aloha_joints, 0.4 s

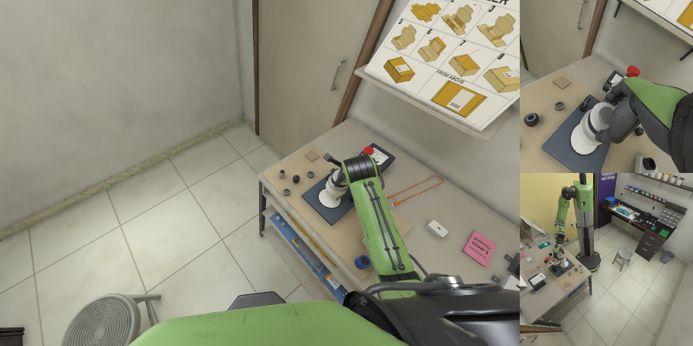R joints 6 25 107 -84 56, 505 -342 185, 10 9 -99, 65 -76 0, 51, tips 12 12 124, 24 78 126, 7 79 125, -10 43 55. Torso joints 897. Base. Camera 123 -8 801, 57 -6 -82, -11 -99 0
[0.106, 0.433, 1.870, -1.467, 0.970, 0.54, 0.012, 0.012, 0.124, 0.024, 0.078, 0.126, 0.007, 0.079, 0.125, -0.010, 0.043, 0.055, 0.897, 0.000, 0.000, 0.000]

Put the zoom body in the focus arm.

[0.111, 0.427, 1.847, -1.453, 0.930, 0.38, 0.021, 0.050, 0.114, 0.022, 0.061, 0.122, 0.006, 0.060, 0.120, -0.010, 0.043, 0.056, 0.897, 0.000, 0.000, 0.000]
